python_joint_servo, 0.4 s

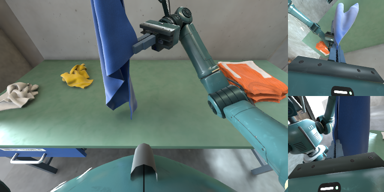R joints 68 7 -32 71 131 -103 -54, 407 22 1168, -71 69 -13, 70 72 0, 3. L joints 140 13 -93 41 -44 113 -3, 446 76 1373, 6 -37 -93, 77 61 -19, 3. Torso joints 356. Base. Head 0 45. Camera 111 0 1286, 71 0 -71, 0 -100 0
right.servo_j([1.180, 0.115, -0.558, 1.238, 2.291, -1.801, -0.945])
right.gripper.move(0.003)
left.servo_j([2.436, 0.222, -1.620, 0.719, -0.761, 1.972, -0.050])
left.gripper.move(0.003)
torso.move(0.356)
base.move(0.000, 0.000, 0.000)
head.move(-0.001, 0.787)

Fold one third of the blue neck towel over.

right.gripper.move(0.000)
left.servo_j([2.436, 0.221, -1.619, 0.718, -0.761, 1.973, -0.053])
left.gripper.move(0.000)
head.move(-0.001, 0.786)
